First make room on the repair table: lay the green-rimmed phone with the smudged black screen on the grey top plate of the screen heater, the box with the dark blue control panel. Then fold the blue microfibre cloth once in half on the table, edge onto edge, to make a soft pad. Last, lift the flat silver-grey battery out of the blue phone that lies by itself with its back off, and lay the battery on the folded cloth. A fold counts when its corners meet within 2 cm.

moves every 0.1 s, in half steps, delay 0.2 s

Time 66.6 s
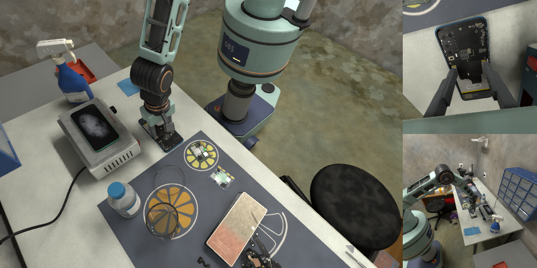C557 R475645346500600500425500434047e504513400

R499506502
hold
hold
hold
R499508502
R499508502500500500495
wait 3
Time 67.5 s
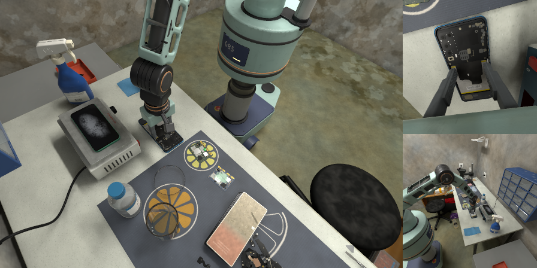C557 R475645346500600500425500434047e504513401

hold
hold
hold
hold
hold
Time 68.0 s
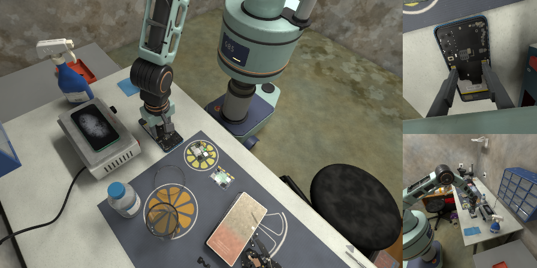C557 R475645346500600500425500434042e504513401

hold
R502504501
R502502501
R500502500
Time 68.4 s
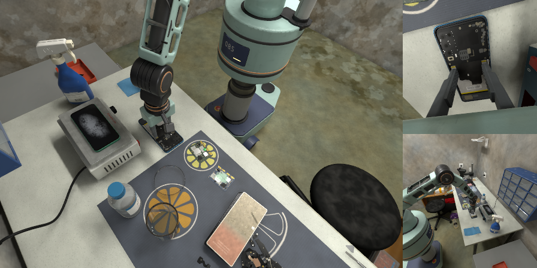C557 R475645346500600500425500434041e504513401

R498502499
hold
hold
R498502499
R500502500
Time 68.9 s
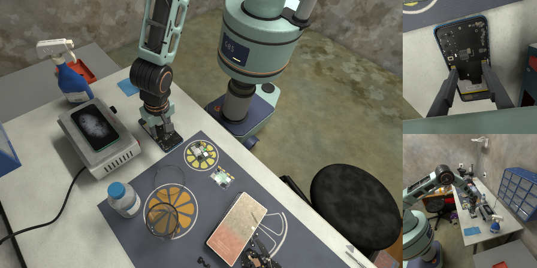C557 R475645346500600500425500434042e504513401

R500498500
R500496500500500500508
R500494500
R500492500
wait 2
